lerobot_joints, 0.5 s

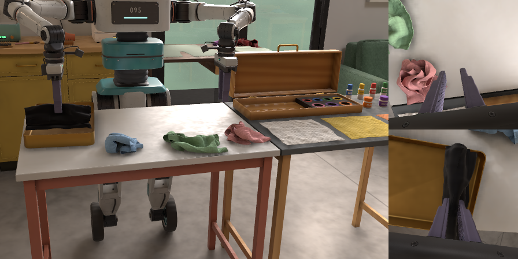R joints 101 50 -113 82 -81 77 -57, 527 -337 124, 1 0 -100, 100 -5 1, 17. L joints 96 47 -102 86 95 -82 -51, 519 285 131, -1 0 -100, -100 -1 1, 30. Torso joints 387. Base. Camera 2111 -300 618, -90 27 -35, 27 96 3
{"right_j1.pos": 101.4, "right_j2.pos": 49.9, "right_j3.pos": -112.9, "right_j4.pos": 82.3, "right_j5.pos": -80.9, "right_j6.pos": 76.8, "right_j7.pos": -56.9, "right_grip.pos": 14, "left_j1.pos": 95.7, "left_j2.pos": 47.0, "left_j3.pos": -102.5, "left_j4.pos": 86.3, "left_j5.pos": 94.6, "left_j6.pos": -82.3, "left_j7.pos": -50.7, "left_grip.pos": 23, "t1.pos": 387.4, "forward.pos": 0.0, "left.pos": 0.0, "turn_left.pos": 0.0}

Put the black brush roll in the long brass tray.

{"right_j1.pos": 99.5, "right_j2.pos": 51.1, "right_j3.pos": -113.5, "right_j4.pos": 85.6, "right_j5.pos": -82.4, "right_j6.pos": 74.4, "right_j7.pos": -54.7, "right_grip.pos": 10, "left_j1.pos": 95.7, "left_j2.pos": 47.1, "left_j3.pos": -102.5, "left_j4.pos": 86.3, "left_j5.pos": 94.6, "left_j6.pos": -82.3, "left_j7.pos": -50.7, "left_grip.pos": 23, "t1.pos": 387.4, "forward.pos": 0.0, "left.pos": 0.0, "turn_left.pos": 0.0}
